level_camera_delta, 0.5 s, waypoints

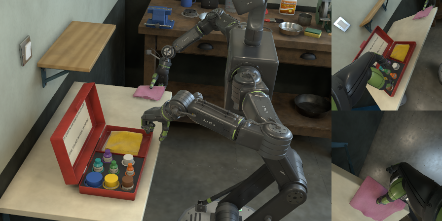R -18 1158 2006, -34 43 -83, 0 89 46, 93, tips 14 -6 124, 24 102 125, 7 102 125, -10 40 66, -22 39 59. L 8 910 1295, -7 100 6, 71 9 -70, 40, tips 15 -19 124, 23 -74 125, 6 -75 125, -10 -40 66, -21 -39 60. Base. Camera 1965, 3 53 85, 100 -5 0

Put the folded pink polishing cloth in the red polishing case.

R501483496491500501489t501508501i500495501m500494500r500500499l500500500 L500501499500500500499t500500500i500501500m500500500r500500500l500500499 B500499500
